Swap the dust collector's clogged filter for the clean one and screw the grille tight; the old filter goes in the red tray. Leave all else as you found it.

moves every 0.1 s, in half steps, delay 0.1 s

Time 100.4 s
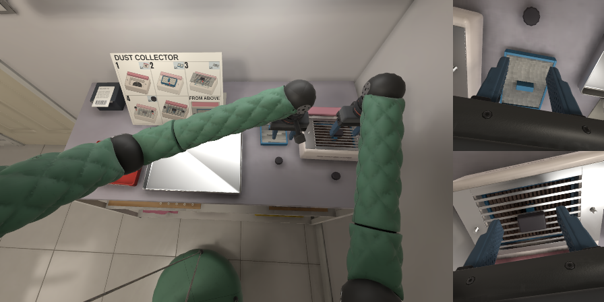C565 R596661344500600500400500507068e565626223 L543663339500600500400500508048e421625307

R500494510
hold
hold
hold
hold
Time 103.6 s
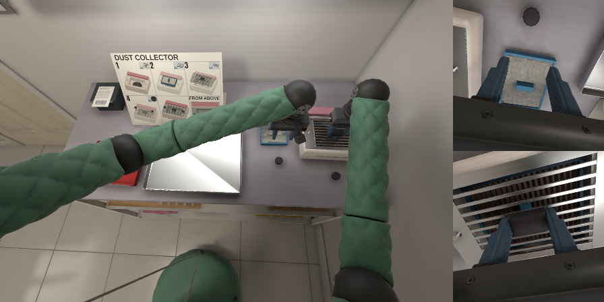C565 R597673347500600500400500508043e563627224 L543663339500600500400500508048e421625307

R498456499
R498456496
R496466486
R492476462
R493480437
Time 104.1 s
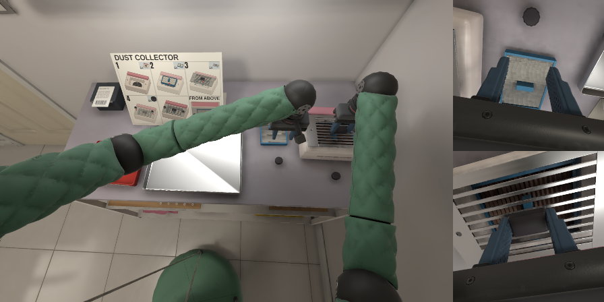C565 R596664343500600500400500508043e565628220 L543663339500600500400500508048e421625307

R493482408
R490482393 L501498498500500500490
R489484382 L517498501
R488486386e499528413 L539496506e550478508
R490488390e498524418 L565498512e577466507
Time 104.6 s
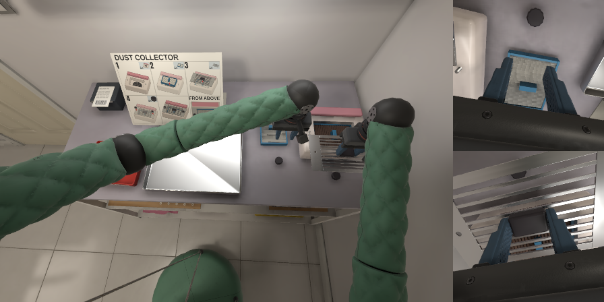C565 R594661315500600501400500508043e566637195 L547663339500600500400500508038e426624307

R490490396 L588498516
R493490421 L599498515
R493492445 L604496516
R495494472 L604496516
L602496517
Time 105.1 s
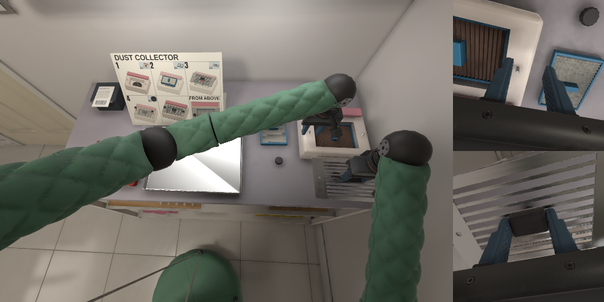C565 R592659297500600501400500508043e566641178 L575664343500600499400500508038e453612306

L597496515
L586496512
L563494508
L540494505
L519494503
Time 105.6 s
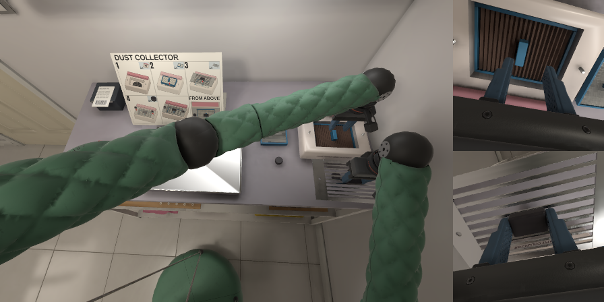C565 R593659297500600500400500508043e566641178 L596664347500600499400500508038e477596300

hold
hold
hold
L497516497
L497536497
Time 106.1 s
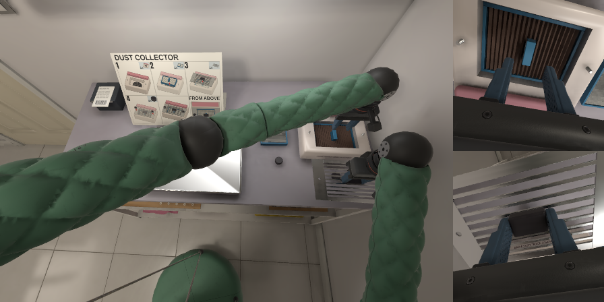C565 R592659297500600500400500508043e566641178 L597665347500600500400500508038e479596299

L495544496
L495538496
L494534498500498500500
L493526499
L494512498
